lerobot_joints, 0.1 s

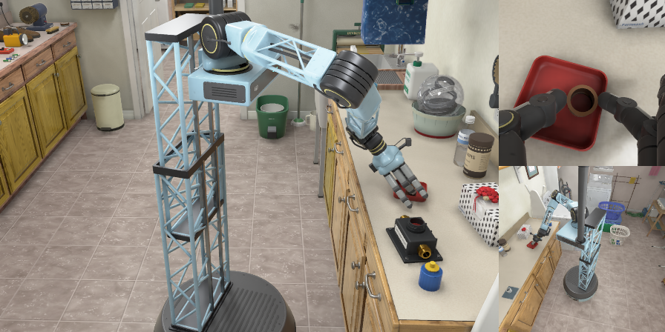R joints 34 89 47 122 15 -60 18, 673 145 48, 65 13 -75, 25 -97 5, 36, tips 0 -30 175, 30 99 176, 0 29 178, -30 98 175. Torso joints 842. Base. Camera 677 -1508 962, -30 83 -47, 94 33 -2
{"j1.pos": 34.1, "j2.pos": 89.4, "j3.pos": 46.6, "j4.pos": 121.5, "j5.pos": 15.2, "j6.pos": -60.3, "j7.pos": 18.0, "grip.pos": 24, "thumb_x.pos": 0.0, "thumb_y.pos": -30.2, "thumb_z.pos": 175.5, "index_x.pos": 30.3, "index_y.pos": 99.4, "index_z.pos": 175.6, "middle_x.pos": 0.0, "middle_y.pos": 29.4, "middle_z.pos": 178.2, "ring_x.pos": -30.3, "ring_y.pos": 98.3, "ring_z.pos": 174.6, "t1.pos": 841.8, "forward.pos": 0.0, "left.pos": 0.0, "turn_left.pos": 0.0}

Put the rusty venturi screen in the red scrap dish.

{"j1.pos": 34.1, "j2.pos": 86.8, "j3.pos": 47.8, "j4.pos": 123.6, "j5.pos": 17.1, "j6.pos": -60.1, "j7.pos": 17.7, "grip.pos": 37, "thumb_x.pos": 0.0, "thumb_y.pos": -41.9, "thumb_z.pos": 175.5, "index_x.pos": 30.3, "index_y.pos": 117.6, "index_z.pos": 162.9, "middle_x.pos": 0.0, "middle_y.pos": 40.1, "middle_z.pos": 178.2, "ring_x.pos": -30.3, "ring_y.pos": 116.4, "ring_z.pos": 163.6, "t1.pos": 841.9, "forward.pos": 0.0, "left.pos": 0.0, "turn_left.pos": 0.0}
